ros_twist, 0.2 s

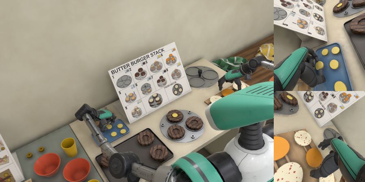R 529 -373 46, 0 -1 -100, 82 57 -1, 80, tips 15 -1 124, 24 94 126, 6 94 125, -10 40 66, -22 39 60. L 663 298 18, 0 0 -100, -43 90 0, 13, tips 18 -27 106, 18 -66 108, 7 -43 68, -10 -40 61, -21 -40 55. Base. Camera -290 501 1038, 71 -29 -64, -46 -88 -11

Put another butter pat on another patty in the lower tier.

right_twist: {linear: {x: 0.000, y: 0.000, z: 0.000}, angular: {x: 0.00, y: 0.00, z: 0.00}}
right_gripper: {position: 0.080}
right_thumb: {thumb_x: 0.000, thumb_y: 0.000, thumb_z: 0.000}
right_index: {index_x: 0.000, index_y: 0.000, index_z: 0.000}
right_middle: {middle_x: 0.000, middle_y: 0.000, middle_z: 0.000}
right_ring: {ring_x: 0.000, ring_y: 0.000, ring_z: 0.000}
right_little: {little_x: 0.000, little_y: 0.000, little_z: 0.000}
left_twist: {linear: {x: -0.108, y: -0.135, z: 0.050}, angular: {x: 0.01, y: 0.00, z: 0.18}}
left_gripper: {position: 0.000}
left_thumb: {thumb_x: 0.000, thumb_y: 0.000, thumb_z: 0.000}
left_index: {index_x: 0.000, index_y: 0.006, index_z: -0.003}
left_middle: {middle_x: 0.000, middle_y: 0.000, middle_z: -0.009}
left_ring: {ring_x: 0.000, ring_y: 0.000, ring_z: -0.009}
left_little: {little_x: -0.001, little_y: 0.001, little_z: -0.005}
cmd_vel: {linear: {x: 0.000, y: 0.000}, angular: {z: 0.00}}
